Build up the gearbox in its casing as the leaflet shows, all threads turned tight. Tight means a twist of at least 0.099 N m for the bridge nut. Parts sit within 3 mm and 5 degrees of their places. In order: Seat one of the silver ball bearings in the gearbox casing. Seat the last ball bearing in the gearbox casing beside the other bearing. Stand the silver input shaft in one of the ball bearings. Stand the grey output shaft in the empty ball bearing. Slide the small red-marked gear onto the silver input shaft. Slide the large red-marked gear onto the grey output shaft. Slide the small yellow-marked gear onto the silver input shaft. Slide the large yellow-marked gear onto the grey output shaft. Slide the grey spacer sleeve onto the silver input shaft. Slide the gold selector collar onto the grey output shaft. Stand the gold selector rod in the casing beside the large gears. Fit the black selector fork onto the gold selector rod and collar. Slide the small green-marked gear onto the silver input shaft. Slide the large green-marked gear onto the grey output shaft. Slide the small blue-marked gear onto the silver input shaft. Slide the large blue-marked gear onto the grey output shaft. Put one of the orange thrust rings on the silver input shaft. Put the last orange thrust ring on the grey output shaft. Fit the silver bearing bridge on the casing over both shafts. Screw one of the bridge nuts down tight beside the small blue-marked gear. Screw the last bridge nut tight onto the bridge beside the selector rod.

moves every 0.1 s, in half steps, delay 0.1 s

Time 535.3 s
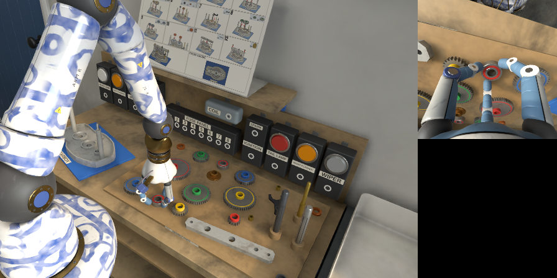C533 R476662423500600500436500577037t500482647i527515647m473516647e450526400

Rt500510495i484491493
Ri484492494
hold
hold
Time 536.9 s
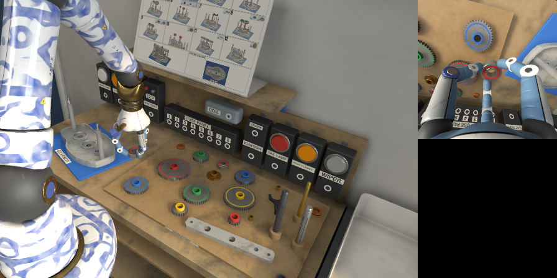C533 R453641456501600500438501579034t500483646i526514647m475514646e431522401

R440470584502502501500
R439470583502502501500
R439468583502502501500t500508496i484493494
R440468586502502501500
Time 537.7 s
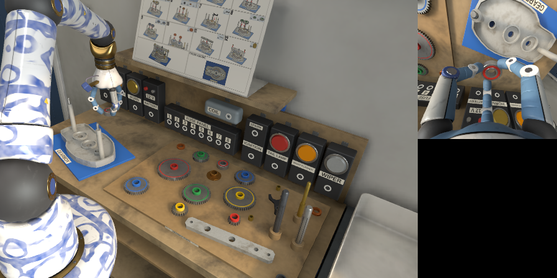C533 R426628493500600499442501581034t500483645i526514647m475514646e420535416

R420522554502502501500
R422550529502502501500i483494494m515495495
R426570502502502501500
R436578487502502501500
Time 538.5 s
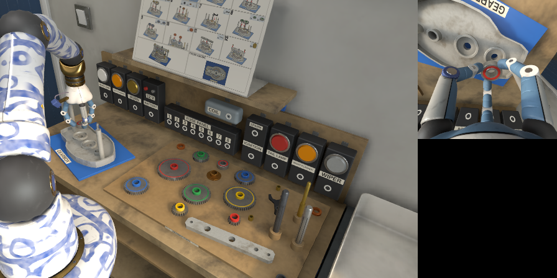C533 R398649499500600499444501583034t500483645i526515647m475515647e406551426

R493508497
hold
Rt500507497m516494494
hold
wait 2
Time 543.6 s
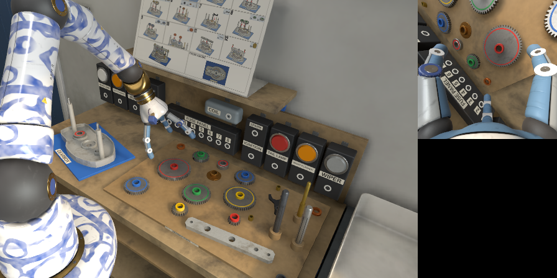C533 R481641470549587492418549530142t500418647i571541646m429541646e421536418

R598492466485482483500
R593492468485484483500
R595494467485484483500
R595498467485484483500
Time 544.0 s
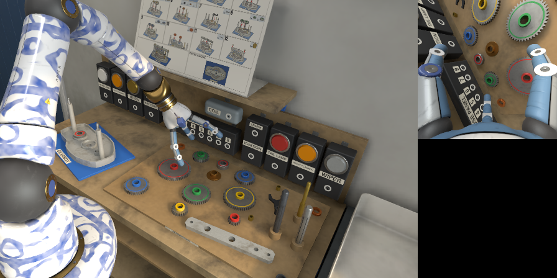C533 R505639461561579489422562511142t500418647i571541646m429541646e428538419

R594502469483484483500e514526523
R579510476486488486500e509532525
R559518483489490489500
R534518490494494493500
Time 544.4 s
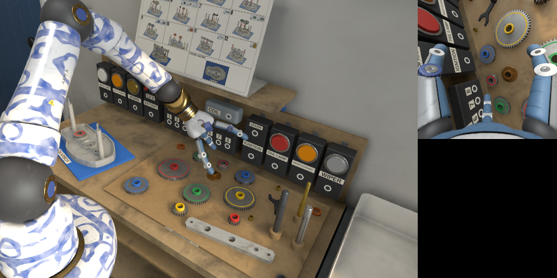C533 R522641456569571488428569496142t500418647i571541646m429541646e432543424

R517516494
R507508499499500497500
R503504499
hold
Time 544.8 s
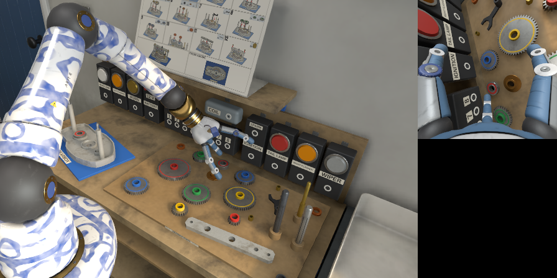C533 R525644455570570487429570495142t500418647i571541646m429541646e432546426

hold
hold
R506510500
R513522499
R516528498
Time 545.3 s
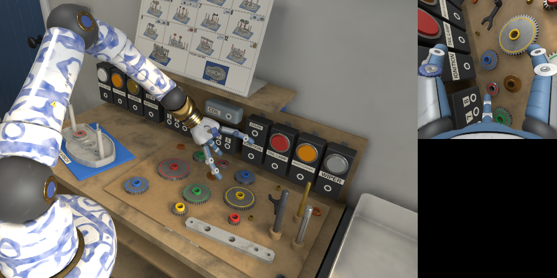C533 R526645455571570487429571495142t500418647i571541646m429541646e433548427

R514528497
R507526499
R503522499
R500514500
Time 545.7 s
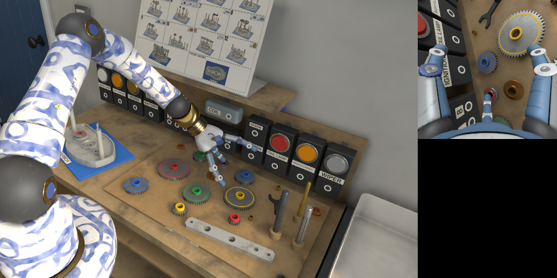C533 R528651455571570487429571495142t500418647i571541646m429541646e434552429

R498508499
R494502500
R489500500m500501500
R486498498
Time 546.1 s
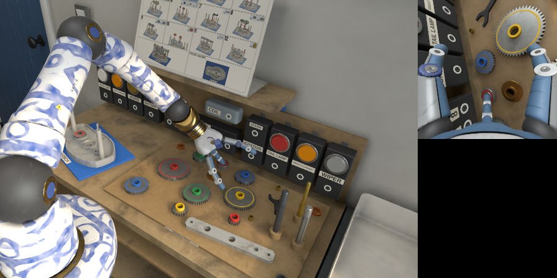C533 R528653454571570487429571495142t500418647i571541646m429540646e434553430

R481500499
R475500498
R471500497
R469500496
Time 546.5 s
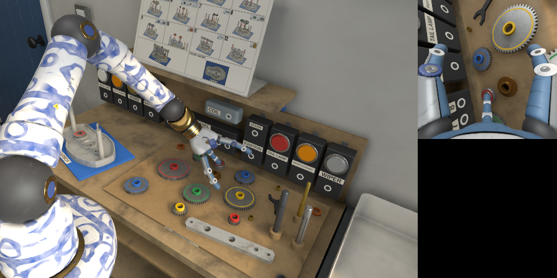C533 R524653454571570487429571495142t500418647i571541646m429540647e431552430

R469500496m500502500
R470500494
R471500491
R473500487
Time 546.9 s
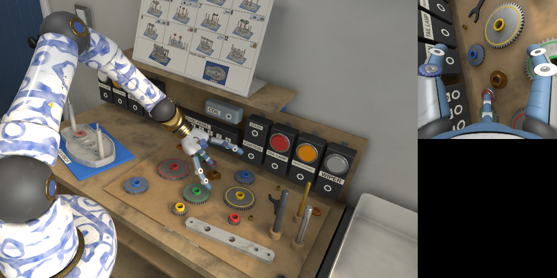C533 R516653453571570487429571495142t500418647i571541646m429541647e424550429

R474500483500500500500
R478500480
R479500478m501501500
R482498475
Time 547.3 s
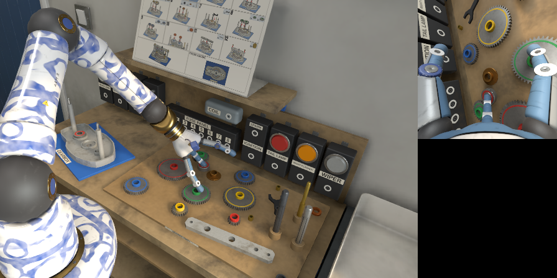C533 R511653450571570488429571495142t500418647i571541646m429541647e420549428

R485498472
R490500472m501500500
R495500470
R497500469
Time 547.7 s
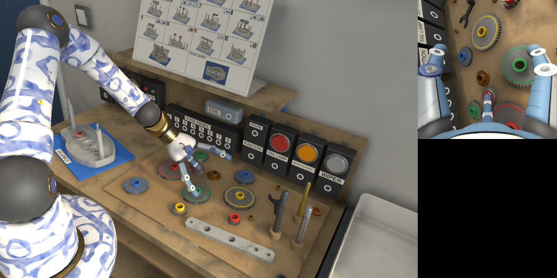C533 R508653445571570488429571495142t500418647i571541646m429542647e416548426

R499500470
R504500469
R505500472m500499500
R505500478
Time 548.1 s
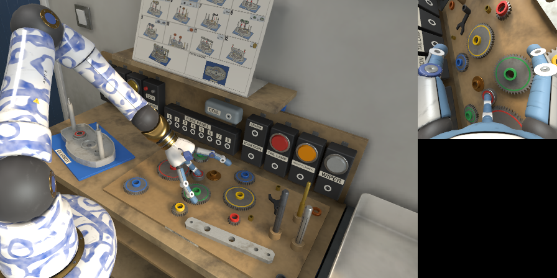C533 R508653438571570488429571495142t500418647i571541646m429542646e414548426

R503498486
R501494496m501500501
R500490500
R500482500
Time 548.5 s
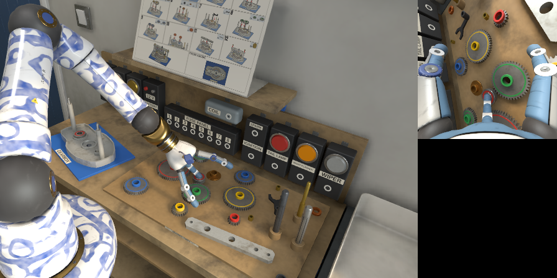C533 R509652435571570488429571495142t500418647i571541646m429541646e413547426

R501476498
R496472499m500500499
R491472501
R492482503
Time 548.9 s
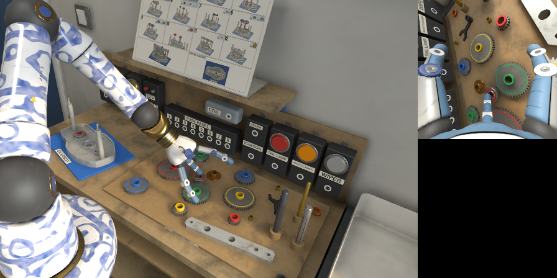C533 R508647435571570488429571495142t500418647i571541646m430541647e413541421

R497494501m499500500
hold
hold
R499496504504502506500t500503500i497498500m503498500
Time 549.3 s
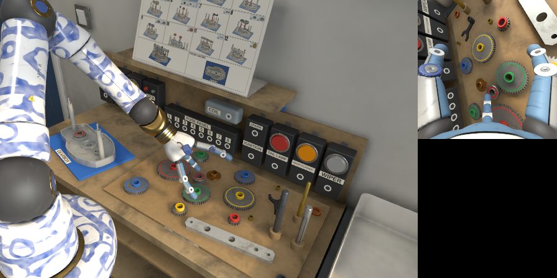C533 R507645435571570487429571495142t500418647i571541646m429541646e413541421

R497492507507504509500t500509500i492495500m508495500
R497492512511508515500t500512500i489494500m510494500
R493496517513512520500t500510500i490494500m510494500
R494500519516514526500t500507500i490494500m510495500
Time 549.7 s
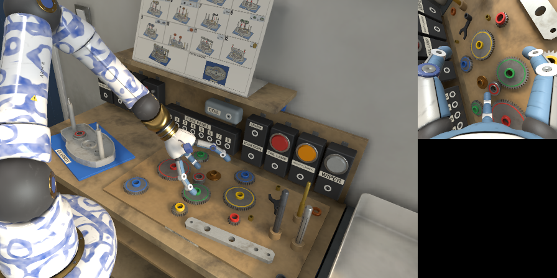C533 R506644437564576489424564503126t500429647i561535647m438535647e423534415

R494502521517516528500t500506500i489494500m510495500
R494502521516516530500t500505500i489494500m510494500
R494504521516516530500t500506500i489494500m510494500
R495508522513518531500t500507500i490494500m510494500
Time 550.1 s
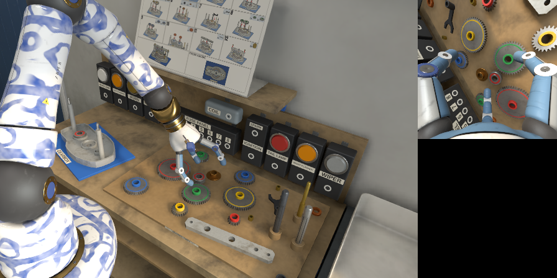C533 R505645441549587491415550517104t500436647i550529647m449530647e434529410

R495510522513518531500t500508500i490494500m510494500
R496512520513518531500t500509500i490494500m510494500
R495514517511520530500t500509500i490494500m510494500
R498518516509520532500t500509500i495497500m510494500
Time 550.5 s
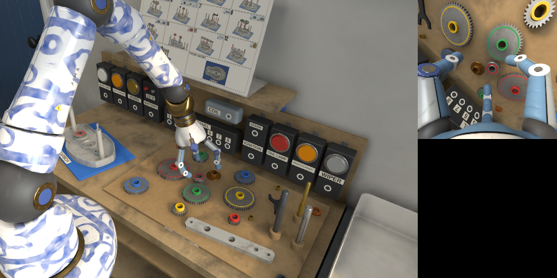C533 R503647446528596495410528533079t500446647i538522647m461522647e448529406

R500520515509518532500t500510500i496497500m505497500e553520498
R502518512508516527500t500512500i496498500m504498500e546520499
R501516507507514520500t500512500
R500514504504508512500t500503499i494497499m506497499
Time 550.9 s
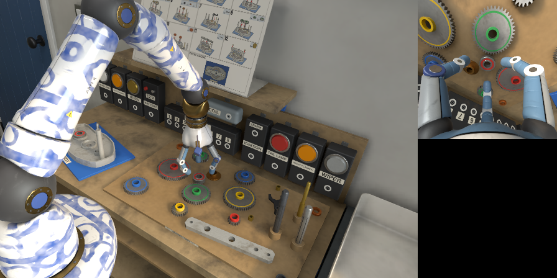C533 R502651449506600499412506546059t500459647i531518647m469518647e459533405

R501512503501504507500t500502500i499500500m501500500
R501508503t500502500
Rm498501500
hold
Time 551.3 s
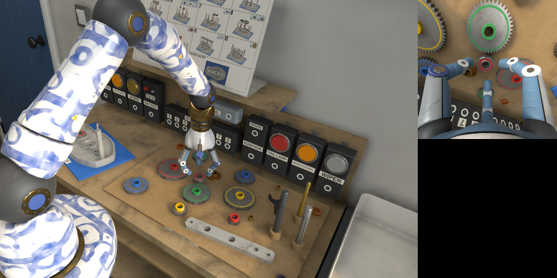C533 R502654450500600500413500550051t500464647i528516646m472516647e462535406

Ri501500500
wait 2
R502510501
R503522503
R504528506
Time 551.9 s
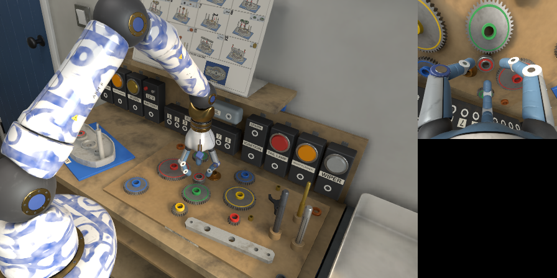C533 R502655451500600500413500550051t500466647i529517647m471517647e463537407

R504528506
R502524505
R502518505500500500500
R501512503
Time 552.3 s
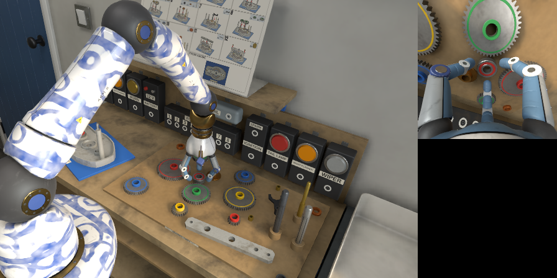C533 R503660452500600500413500550051t500466647i529517647m471517647e465540409

R500508500
hold
R500500500
hold
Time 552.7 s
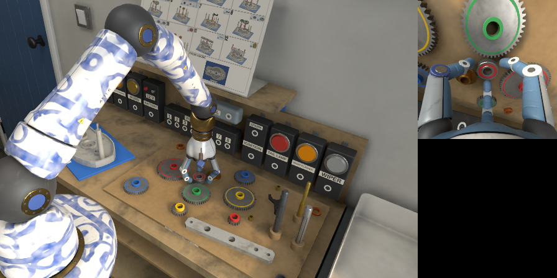C533 R503662452500600500413500550051t500466647i529517647m471517647e466541410

hold
Rt500503500i498499500m502499500
Rt500505500i496498500m504497500
Rt500505500
Rt500505500i496498500m504498500
Rt500505500i496498500m504498500
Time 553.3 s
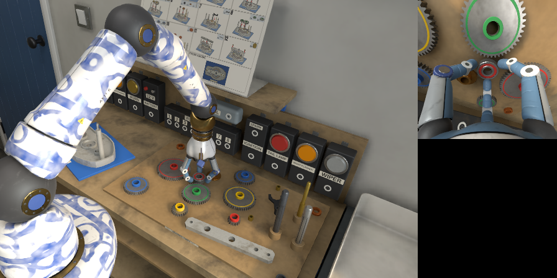C533 R503662452500600500413500550041t500472647i525515647m475514647e466541410

Rt500505500i496497500m504498500
Rt500502499i499499499m501499499
Rt500505497i494496497m506496497
Rt500509496i488493495m512493495
Rt500511496i486492494m514492494
hold
R496490500500502500500
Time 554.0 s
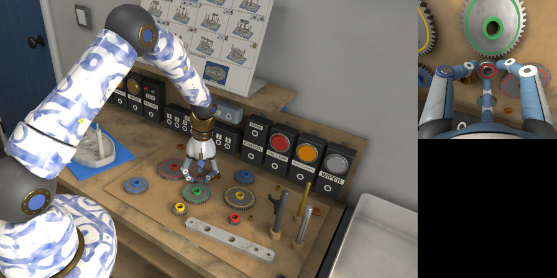C533 R503662452500600500413500550036t500475646i523513646m477513646e466541410

R487480501500504500500
R467470502500508500500
R447464504500514500500
R424456506500520500500
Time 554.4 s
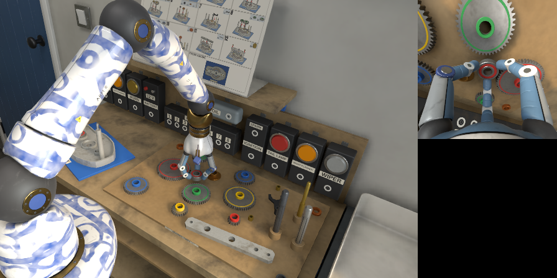C533 R498658453500600500416500554036t500475646i523513646m477513646e460536408

R408452508500524500500
R402452508499526502500
R401454510499526502500
R400454512499526502500
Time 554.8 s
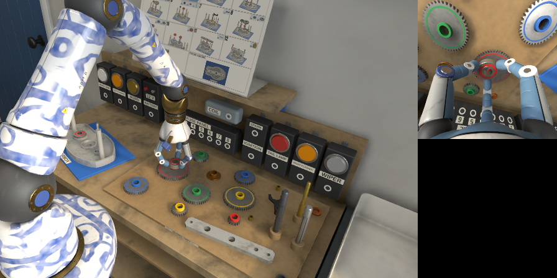C533 R479648454501600501427500568036t500475646i523513646m477513646e446527404

R402452514499526502500
R404452519499526502500
R404452524499524502500
R406452529499524502500
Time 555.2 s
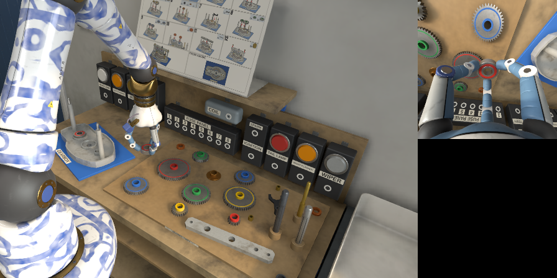C533 R460639457500600501440500580036t500475646i523513646m477513646e436522400

R409450534499526502500
R413450540499526502500
R414450547499526502500e459504505
R419450551500524500500
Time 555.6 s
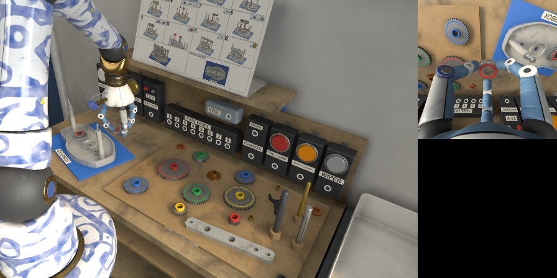C533 R440628465500600500457500590036t500475646i523513646m477513646e427520398

R421450557500524500500
R422456559499526502500
R422466559499526502500
R427500557502524501500
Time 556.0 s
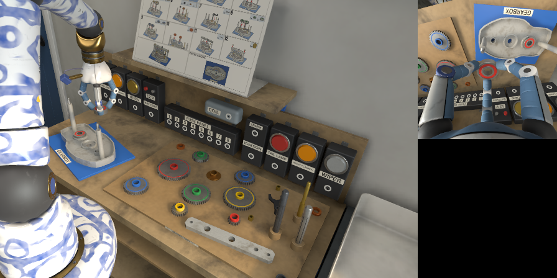C533 R423617477500600500475500597036t500475646i523513646m477513646e419523402

R437538548502524501500
R462574530502526501500
R487598510502526501500
R500610500502526501500
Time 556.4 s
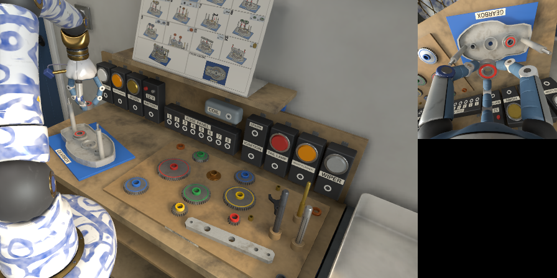C533 R409624487501600499494501600036t500475646i523513646m477513646e413532412

R503608499502524501500
R505590498502514501500
R505570498502506501500
R503548497
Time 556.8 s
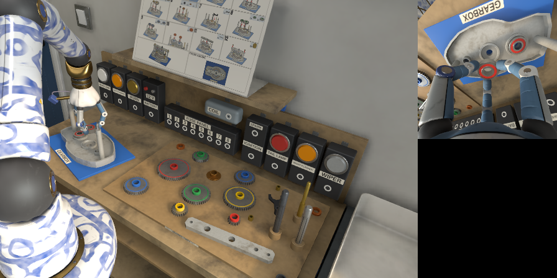C533 R409646487500600500510500600036t500475646i523513646m477513646e410540419

R501528498
R501512498
hold
hold
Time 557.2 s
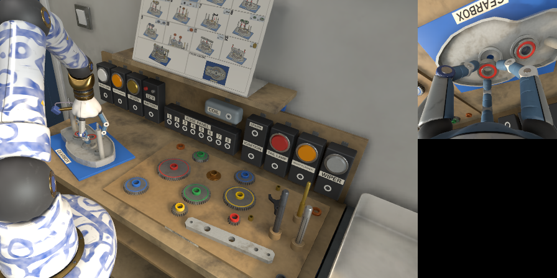C533 R409654487500600500511500599036t500475646i523513646m477513646e410543421

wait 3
Ri486493494m514493494
hold
hold
R488510502
R478520502e478516506
R482516501e481512505
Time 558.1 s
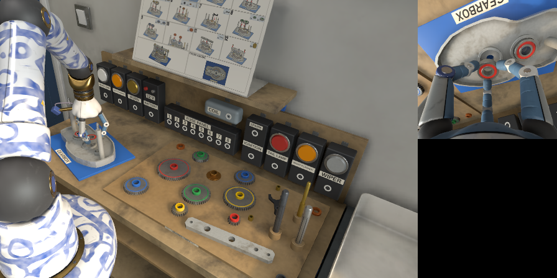C533 R408655487500600500511500599036t500475646i523514646m477513646e408544422

R494506500501500498500e493504501
hold
R501500498500500500500
hold
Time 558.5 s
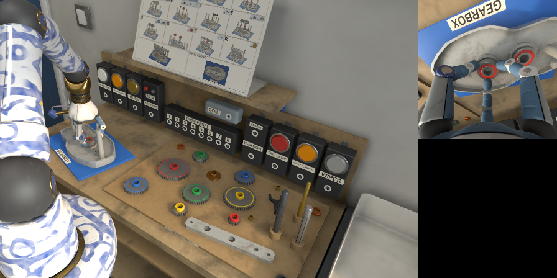C533 R406657487501600500511500599036t500475646i523514646m477513646e407545422

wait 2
R500500500
hold
R500502500
R500506500
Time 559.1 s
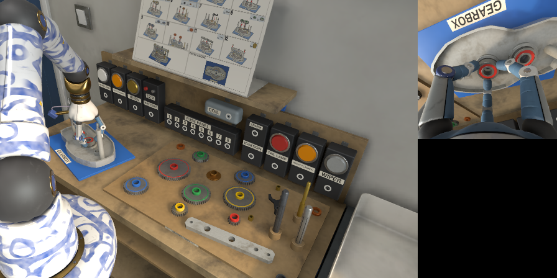C533 R406657487501600500511500599036t500475646i523514646m477513646e407545422

R500508500
R500506500
hold
hold
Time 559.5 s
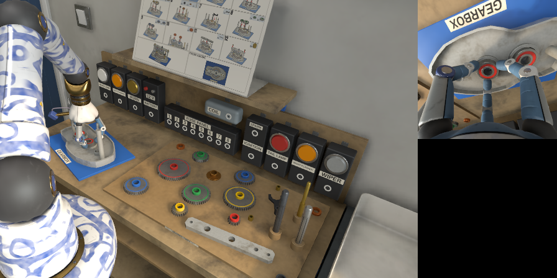C533 R406658487501600500511500599036t500475646i523513646m477513646e407546423

Rt500506498i491496497m509496497
Rt500501499i498499499m502499499
R500498500t500499500i501500500m499500500
R500496500t500499500i501501500m499501500
R500484500t500498500i501501500m499501500
R501468498i501501500m499501500
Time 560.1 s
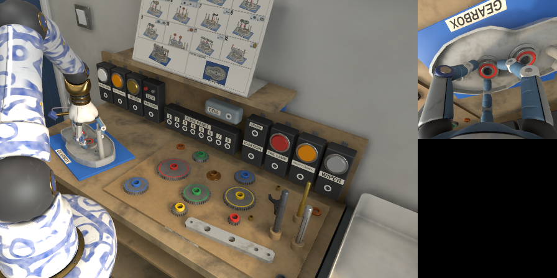C533 R406658487501600500511500599040t500473646i525514646m475514646e407545423

R501450498t500497500
R500430500
R500410500500504500500i501500500m499500500
R503398497500508500500t500499500
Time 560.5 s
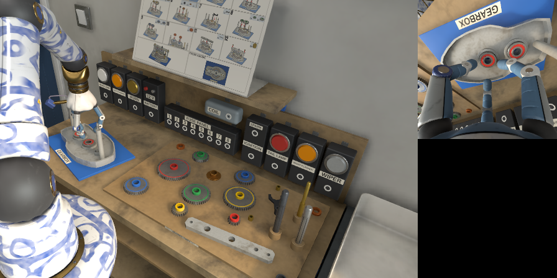C533 R406645487501600501511499599043t500470646i525515646m474515646e408540419

R518400488498510499500
R537412478498510499500
R562434465498508499500
R581458453497508501500
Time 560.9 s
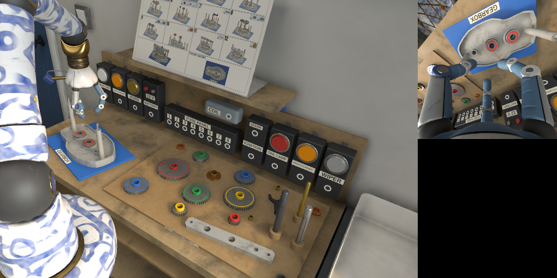C533 R412625484501600501518499598045t500469646i526515646m474515646e411531410

R592478449497510501500
R594490447498510499500
R593496445500508500500e527476466
R593496445500508500500
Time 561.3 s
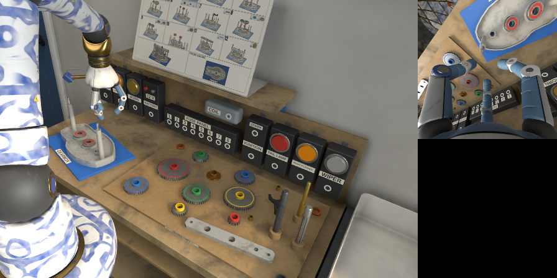C533 R431621472500600500524500597045t500469646i526515646m474515646e419523401

R593496445498508499500
R593498447498508499500
R595498446499510497500
R595498446499510497500
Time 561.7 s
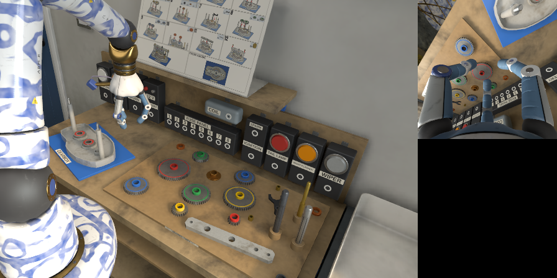C533 R452620460500600501530499595045t500469646i526515646m474515646e426519394

R593496445498508499500
R593496447498508499500
R593496447498510499500
R593498445500510500500
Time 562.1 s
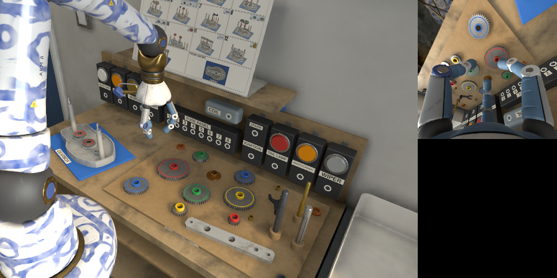C533 R472619448500600500537500593045t500469646i526515646m474515646e432517390

R593498445500508500500
R593498445499508497500
R593498447499508497500
R593496447500510500500e530508510
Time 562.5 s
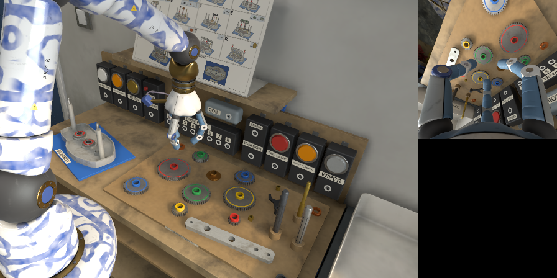C533 R492619436500600500543500590045t500469646i526515646m474515646e439517388

R593496447500510500500
R593498447499508497500
R593498445499508497500
R593498445500510500500
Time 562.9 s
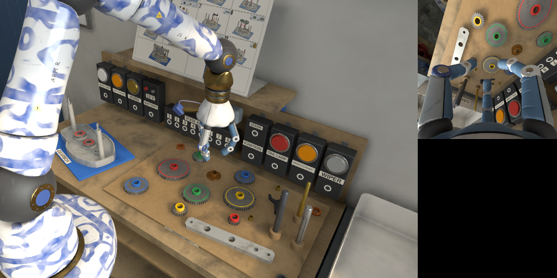C533 R515618423500600500549500587045t500469646i526515646m474515646e449520391

R593498445500510500500
R593498445499508497500
R593496445499508497500
R593498447501510498500
